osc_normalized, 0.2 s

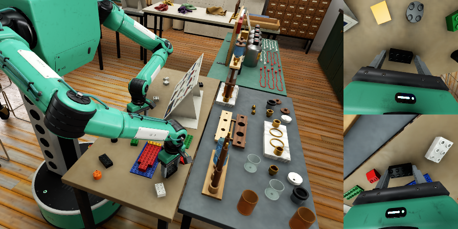R 634 -99 739, -1 0 -100, -35 -93 0, 62. L 362 120 741, -1 0 -100, -41 -91 0, 82. Base. Camera 824 -684 1475, -27 76 -59, 92 38 8

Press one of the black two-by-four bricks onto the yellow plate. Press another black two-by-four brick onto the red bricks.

[-0.001, 0.005, 0.003, 0.000, 0.003, 0.002, 0.05, -0.002, 0.000, -0.002, 0.000, 0.000, 0.000, -0.49, 0.000, 0.000, 0.000]
